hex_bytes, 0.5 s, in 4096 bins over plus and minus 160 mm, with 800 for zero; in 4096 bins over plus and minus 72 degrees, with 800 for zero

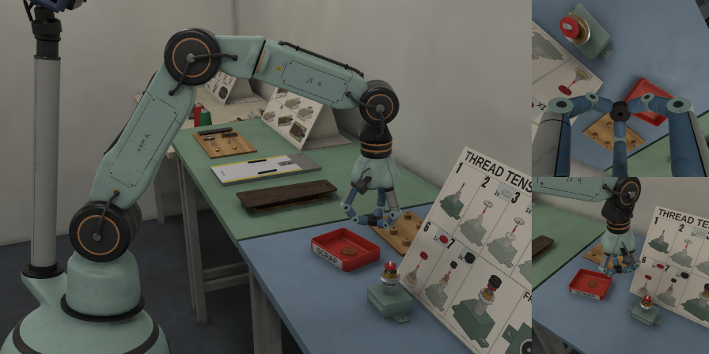R 192 543 1108, -1 100 0, -56 -1 83, 22, tips 0 -20 132, 17 9 132, -17 9 132. Base. Camera 661, -2 36 93, 100 5 0

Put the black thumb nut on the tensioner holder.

A124457C37FC7FD800F338007F580C800800800800800800800800800
